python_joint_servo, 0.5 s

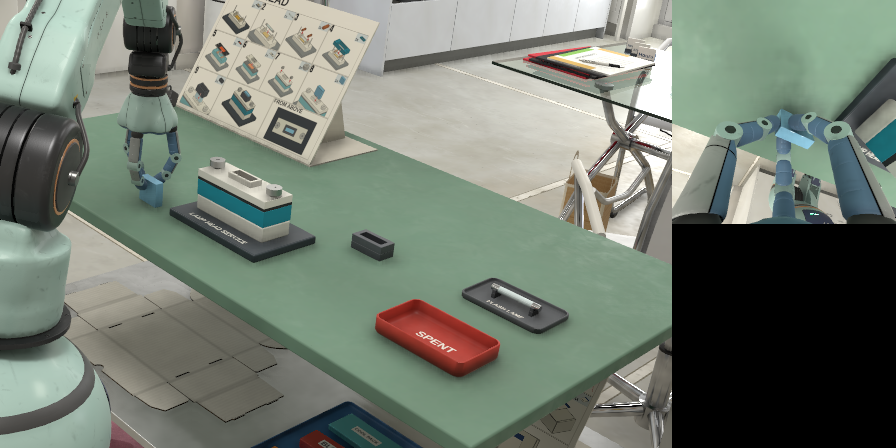R joints -41 40 86 -9 47 137, 408 374 19, 0 0 -100, -1 -100 0, 13, tips 0 -14 146, 13 7 146, -13 7 145. Torso joints 230. Base. Camera -503 -867 629, 68 61 -40, 70 -71 10
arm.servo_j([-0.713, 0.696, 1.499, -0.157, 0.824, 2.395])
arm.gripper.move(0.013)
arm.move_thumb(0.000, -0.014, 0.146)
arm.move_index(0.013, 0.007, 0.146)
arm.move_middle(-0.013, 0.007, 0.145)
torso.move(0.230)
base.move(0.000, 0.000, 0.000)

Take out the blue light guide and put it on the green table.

arm.servo_j([-0.712, 0.699, 1.499, -0.156, 0.816, 2.394])
arm.gripper.move(0.024)
arm.move_thumb(0.000, -0.019, 0.146)
arm.move_index(0.018, 0.009, 0.146)
arm.move_middle(-0.018, 0.010, 0.146)
